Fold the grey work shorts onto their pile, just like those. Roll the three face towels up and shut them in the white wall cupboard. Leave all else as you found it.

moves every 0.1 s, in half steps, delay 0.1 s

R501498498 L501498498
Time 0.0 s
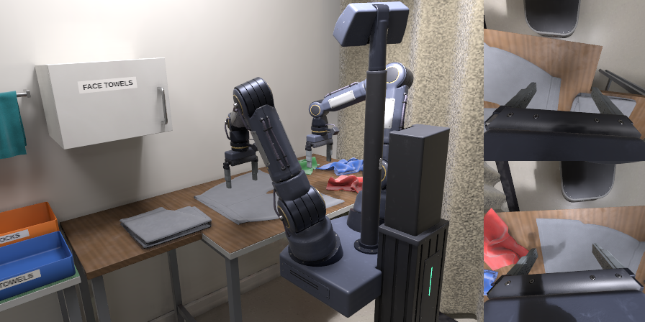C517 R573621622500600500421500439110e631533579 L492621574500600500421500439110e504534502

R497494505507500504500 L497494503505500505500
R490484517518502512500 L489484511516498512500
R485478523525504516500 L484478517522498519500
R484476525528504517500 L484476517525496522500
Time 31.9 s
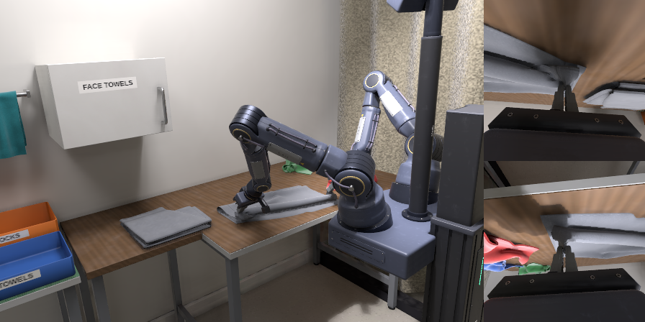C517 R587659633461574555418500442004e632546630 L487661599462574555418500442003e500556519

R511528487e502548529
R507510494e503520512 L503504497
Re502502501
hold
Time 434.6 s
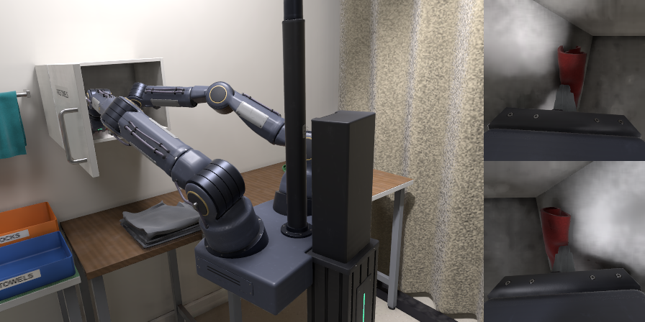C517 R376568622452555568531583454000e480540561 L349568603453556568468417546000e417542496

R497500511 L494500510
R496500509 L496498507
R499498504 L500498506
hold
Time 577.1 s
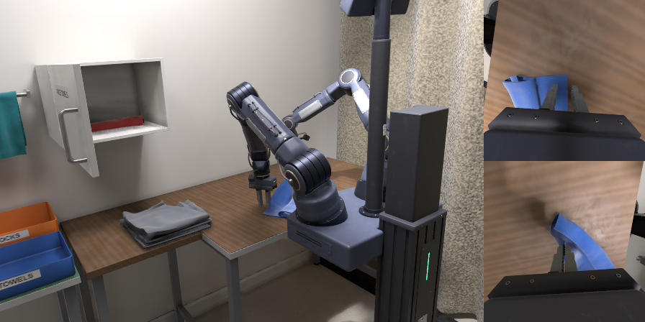C517 R548641654503600495554495416003e609539635 L513663610504600497415505553027e498542566

L506536498500488500500
L504522499
hold
hold
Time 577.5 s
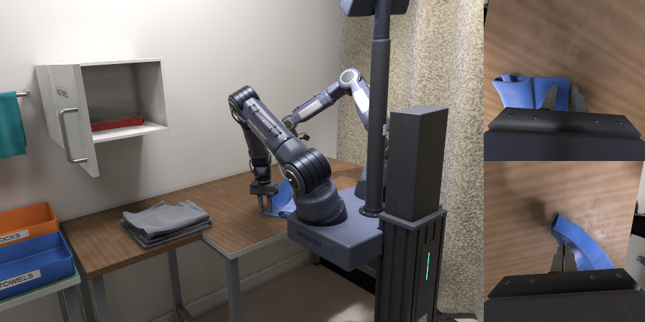C517 R548641654503600495554495416003e609539635 L514668611504600497412505548027e498545570

hold
L499500498
L499502498
L501504498
L501506498
L501506498
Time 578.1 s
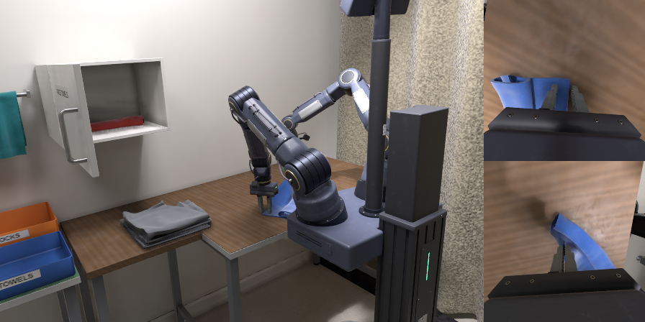C517 R548641654503600495554495416003e609539635 L514669611504600497412505548027e498545570

hold
L501504498499500496493
L501504498494500487500
L501504498492500486473
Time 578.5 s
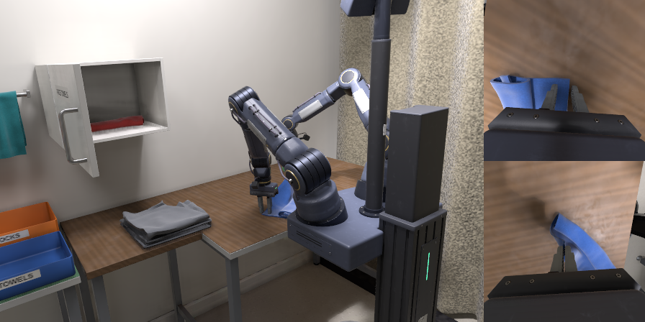C517 R548641654503600495554495416003e609539635 L514669611506600497412507548027e496547569

hold
hold
hold
L499504498
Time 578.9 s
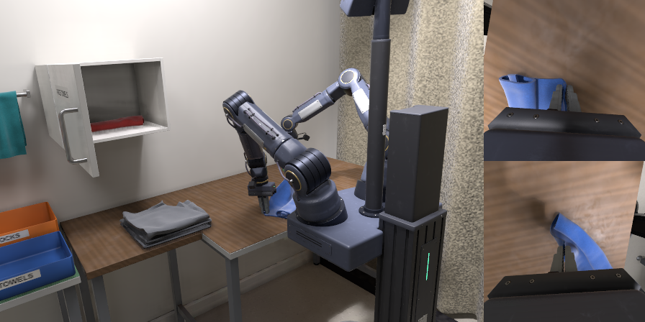C517 R548641654503600495554495416003e609539635 L514669611512599494413513548003e494549568

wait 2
L499502498
hold
L499504498500500500500
hold
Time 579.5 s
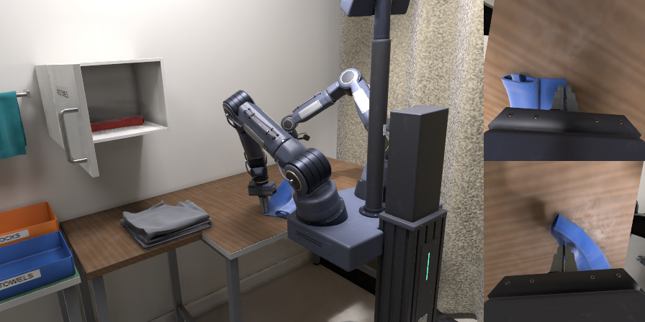C517 R548641654503600495554495416003e609539635 L514669611512599493413514548003e493549568

hold
R500498500 L492480500502506501500
R501496502500496500500 L482456503504512505500
R501492502502494499500 L481442505504516505500
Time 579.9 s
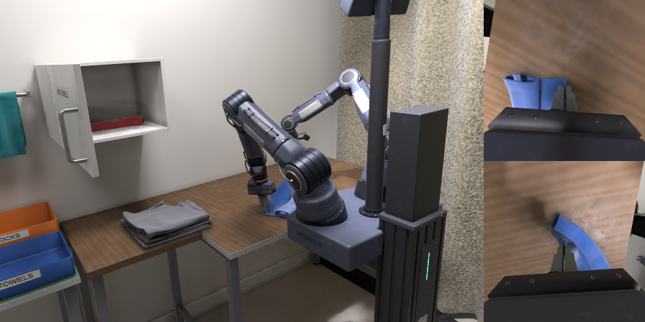C517 R548641654503600495554495416003e609540635 L512665611510599494415512551003e493546566

R499490502502494501500 L481440505504518505500
R497488505501494502500 L479440508504518505500
R498488507500494500500 L480442510504516505500
R498486507 L480440512503514503500
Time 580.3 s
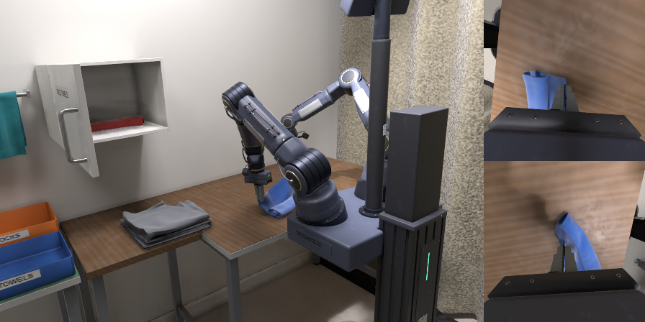C517 R548639655503600496558495419003e610539635 L508653613506600496421507561003e494540560

R497484505502496499500 L480442512503512503500
R496478507502496501500 L479444514503512503500
R494472510 L479446516501512504500
R493468514502500501500 L478444518501510502500
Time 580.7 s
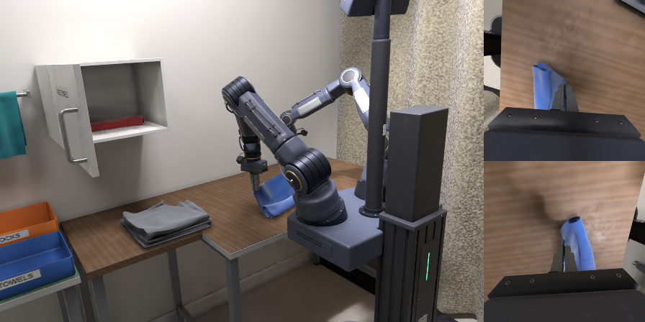C517 R547635657502600497560496420003e610538634 L504641616504600497427505568003e495536555

R492466515503498503500 L476444519502510501500
R491462513 L476446519502510501500
R491458513502498501500 L477446521503510503500
R490458515 L477446523503510503500
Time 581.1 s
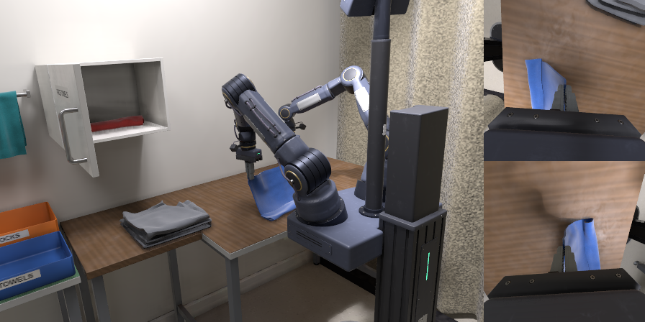C517 R545627660501600499561498421003e611537633 L499630620502600498431503573003e495534552

R490456517502498501500 L475446523503510503500
R488456518 L477446523503510503500
R488456518502498501500 L479448522502510501500
R488458518502500501500 L479450522502508501500
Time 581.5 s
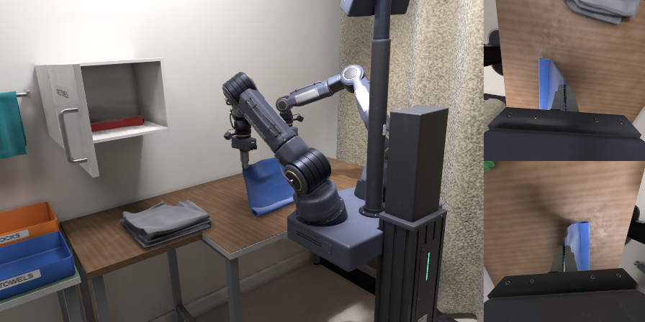C517 R542619664500600500562500421003e610536632 L494619625500600500436500577003e495533552

R486454518 L476448525
R486456518 L478450525500502500500
R485454521500502500500 L478450525500502500500
R483454523 L478450525
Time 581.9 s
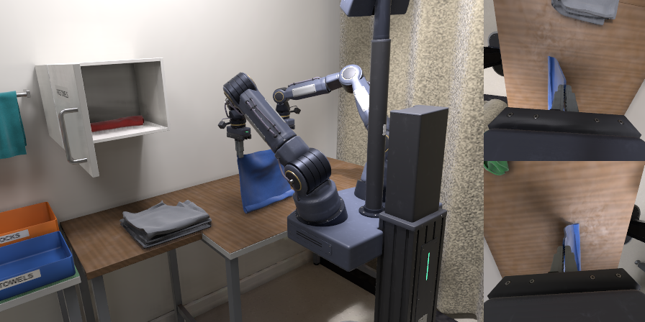C517 R539609668500600500561500421003e608536632 L489609631500600500438500579003e496534554

R482452524500502500500 L478448527501502502500
R482450524 L478450527
R480450526 L478450527500502500500
R481450528500502500500 L478452527500502500500
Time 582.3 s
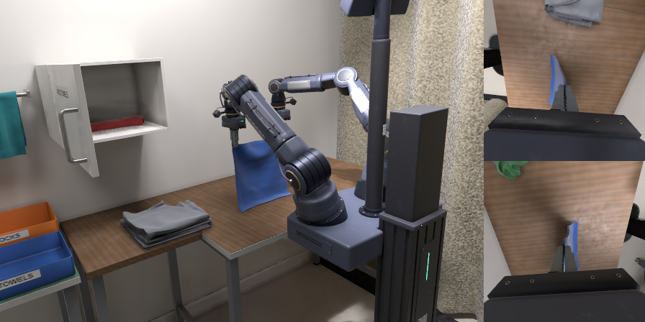C517 R535599674500600500560500420003e602539632 L484599636500600500439500579003e497536559

R479446529 L477452529500502500500
R477444531502502499500 L477452529500502500500
R477448529 L479454529
R486468516 L488472516501502502500
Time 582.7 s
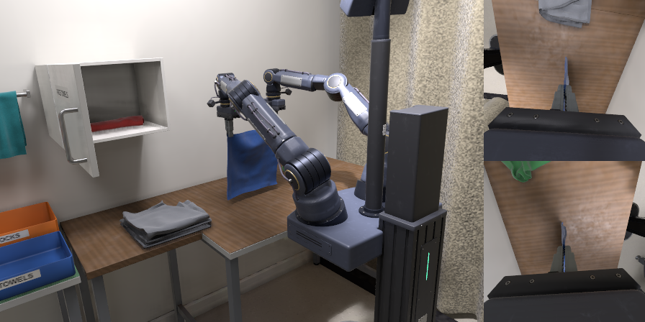C517 R530588681500600500559500419003e589546631 L479589643501600500440500580003e500542568

L497490505
hold
hold
hold
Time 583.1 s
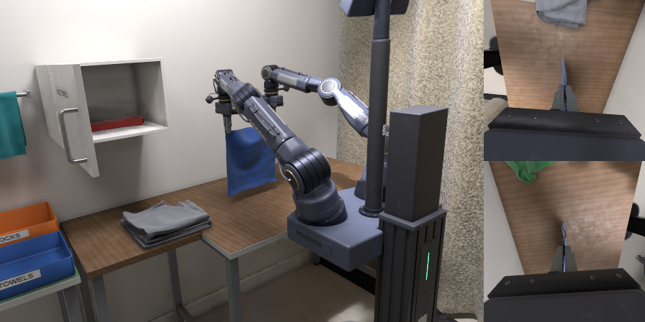C517 R529587681500600501559500420003e587547631 L478587644500600500440500580003e501543570

hold
hold
hold
R503500497
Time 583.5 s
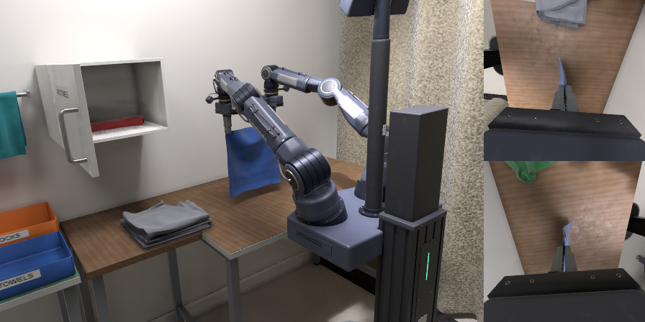C517 R529587681500600501559500420003e587547631 L478588644500600500440500580003e501543570

hold
hold
hold
hold
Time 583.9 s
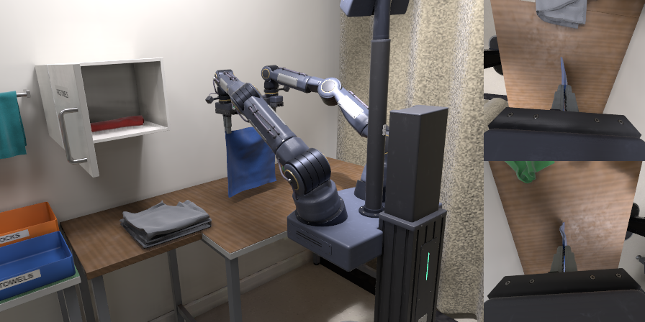C517 R529587681500600501559500420003e587547631 L478588644500600500440500580003e501543570

hold
hold
hold
hold
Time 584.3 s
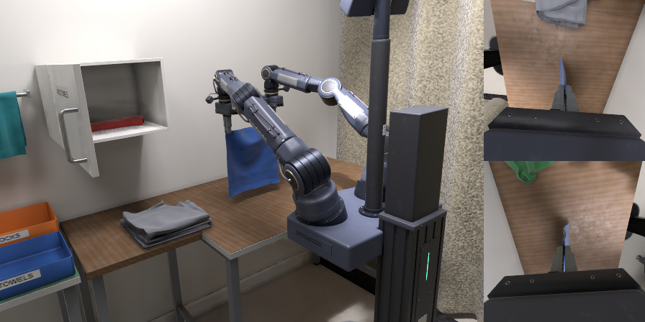C517 R529587681500600501559500420003e587547631 L478588644500600500440500580003e501543570

hold
hold
hold
hold
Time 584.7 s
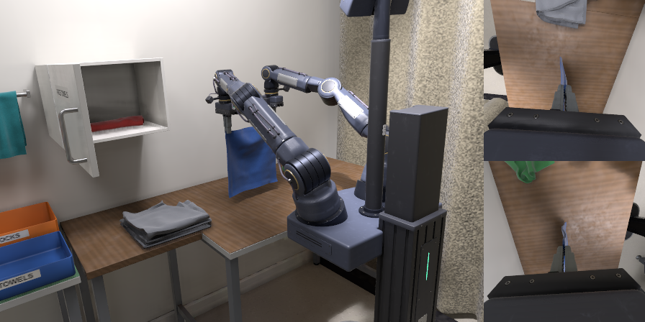C517 R529587681500600501559500420003e587547631 L478588644500600500440500580003e501543570

hold
hold
hold
hold
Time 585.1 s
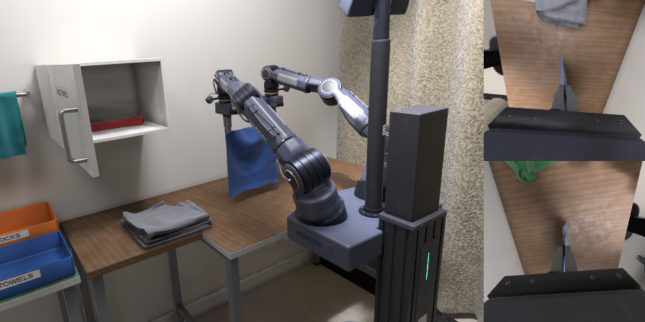C517 R529587681500600501559500420003e587547631 L478588644500600500440500580003e501543570

hold
hold
hold
hold
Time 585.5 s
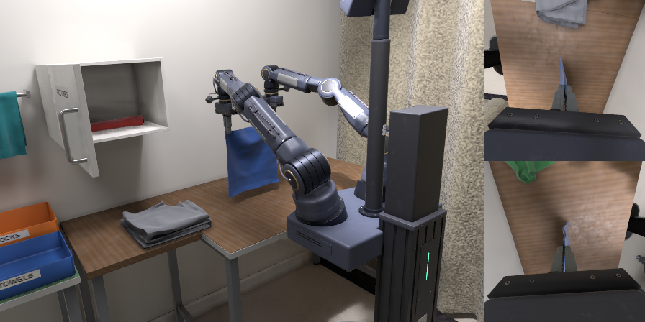C517 R529587681500600501559500420003e587547631 L478588644500600500440500580003e501543570

hold
hold
hold
hold
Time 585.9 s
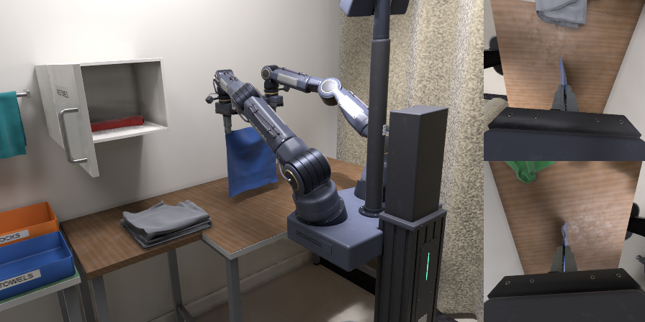C517 R529587681500600501559500420003e587547631 L478588644500600500440500580003e501543570

hold
hold
hold
hold
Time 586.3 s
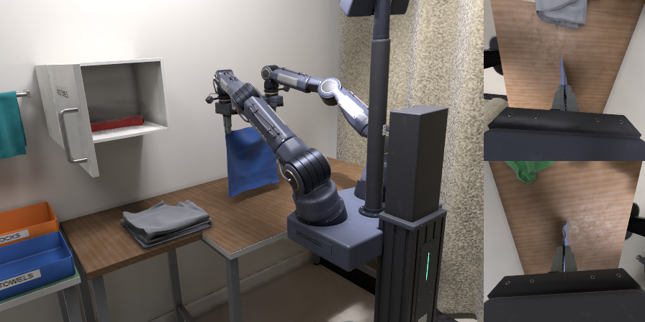C517 R529587681500600501559500420003e587547631 L478588644500600500440500580003e501543570

R501522502 L498520499
R498544507499500502500 L494540502
R499554504 L494550502
R504548499 L499546498
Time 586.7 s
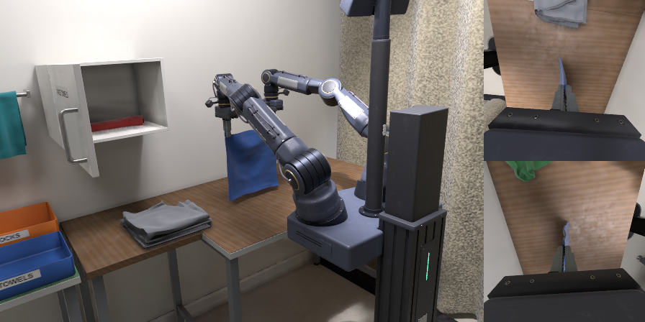C517 R529594683500600500559500420003e589548633 L477594645500600500440500580003e499544569

R509542489 L509542487
R514540482 L513540480
R518538474 L518538476
R521538471e539486506 L521538471e482490474
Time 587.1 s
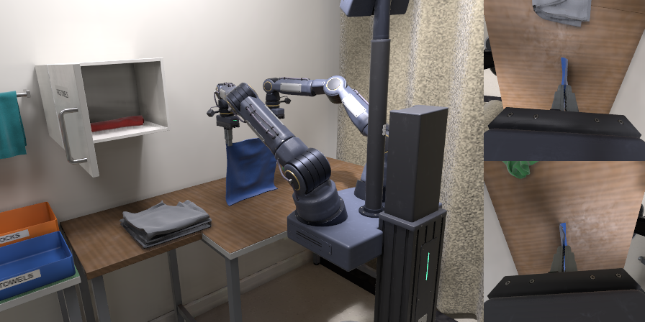C517 R531603680499600500559500420003e596545634 L479603642500600500440500580003e497541564

R525536464 L525536464
R528538459 L528536459
R532534456 L530534459
R532534456 L532534458
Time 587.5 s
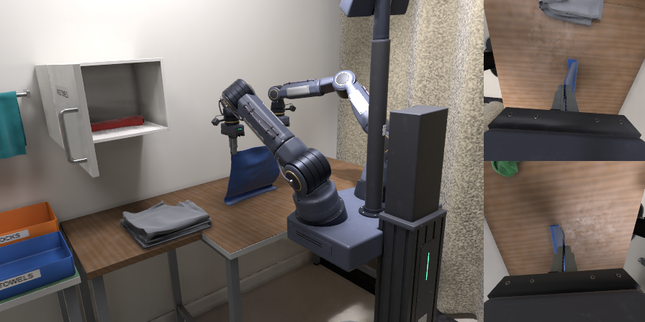C517 R536611672499600500559501420003e605540634 L485611634500600500440499580003e494537557

R532534456 L531536454
R530534457 L531534454
R530534459 L530534457
R530536459 L530536459
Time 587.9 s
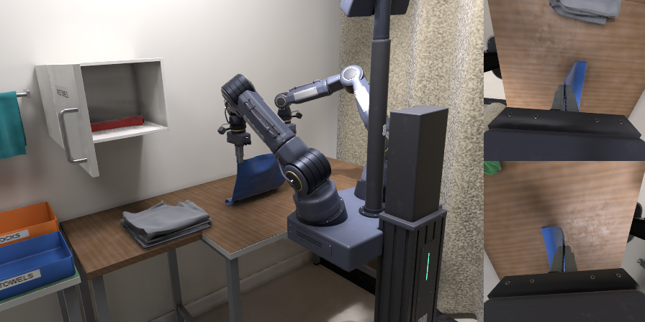C517 R543619664499600500559501420003e611536632 L491619625500600500440500580003e494533551

R527534464 L527536464
R527536462 L527536464
R526534466 L525534464
R525534464 L525534464
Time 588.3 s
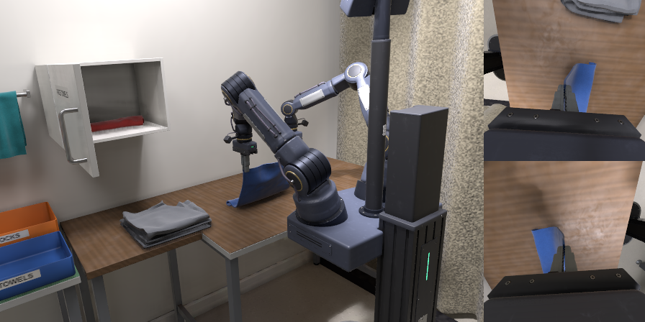C517 R548627656499600500559500420003e615533631 L497627618500600500440500580003e494531548

R525534464 L525534464
R525534464 L525534464
R525534464 L525534464
R525534464 L525534464
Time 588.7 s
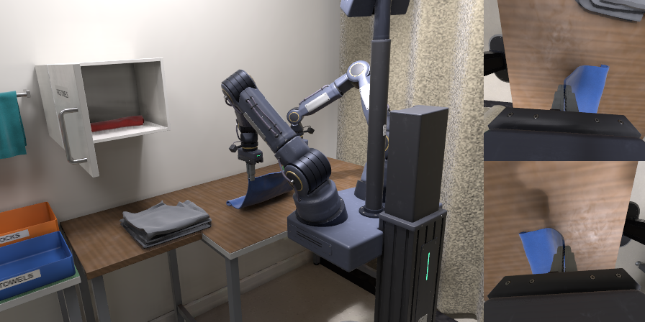C517 R553634649499600500559500420003e617532630 L502634611500600500440500580003e495530547

R525534464 L525534464
R525534464 L526534466
R525534464 L526534466
R525536464 L527536464
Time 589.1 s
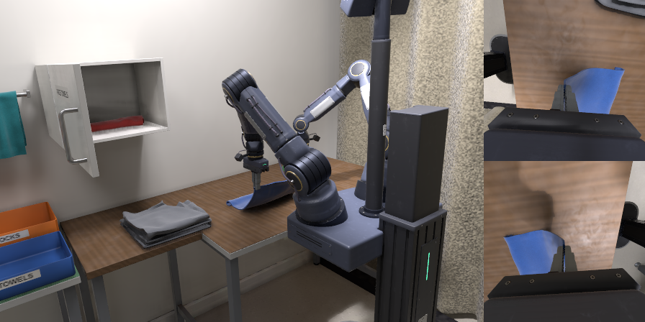C517 R559642642499600500559500420003e617532629 L507642604500600500440500580003e496530547

R524536467 L524536465
R524536465 L524538467
R524538467 L525538468
R523538469e488510509 L525538468
